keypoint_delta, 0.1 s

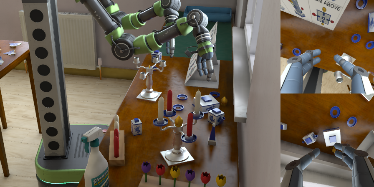R 277 672 1439, 11 99 3, -25 0 97, 37, tips 0 -27 146, 12 26 146, -12 26 146. L 148 680 1718, 0 100 0, 4 0 -100, 34, tips 0 26 145, 12 -25 147, -12 -25 147. Base. Camera 1578, 0 47 88, 100 0 0

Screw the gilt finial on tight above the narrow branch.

R536538526504498501516499494t500501500i500500500m500499500 L500500499499500501499500501t500500500i500500500m500500500 B500500500
